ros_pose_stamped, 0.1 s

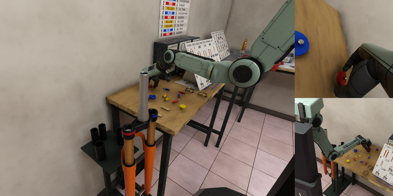R 650 -267 227, 14 -48 -87, 96 28 0, 27, tips 19 24 149, 19 89 150, 8 52 89, -13 48 80. Base. Camera 300 551 622, 35 -80 -48, -91 -42 3
pose: {position: {x: 0.6499, y: -0.2673, z: 0.2265}, orientation: {x: 0.581, y: 0.772, z: -0.156, w: 0.206}}
gripper: {position: 0.0274}
thumb: {thumb_x: 0.0193, thumb_y: 0.0240, thumb_z: 0.1485}
index: {index_x: 0.0192, index_y: 0.0888, index_z: 0.1497}
middle: {middle_x: 0.0076, middle_y: 0.0521, middle_z: 0.0894}
ring: {ring_x: -0.0133, ring_y: 0.0483, ring_z: 0.0799}
base: {forward: 0.0000, left: 0.0000, turn_left: 0.000}

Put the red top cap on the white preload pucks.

pose: {position: {x: 0.6499, y: -0.2674, z: 0.2264}, orientation: {x: 0.581, y: 0.772, z: -0.155, w: 0.206}}
gripper: {position: 0.0260}
thumb: {thumb_x: 0.0193, thumb_y: 0.0260, thumb_z: 0.1485}
index: {index_x: 0.0192, index_y: 0.0878, index_z: 0.1497}
middle: {middle_x: 0.0074, middle_y: 0.0522, middle_z: 0.0896}
ring: {ring_x: -0.0133, ring_y: 0.0483, ring_z: 0.0804}
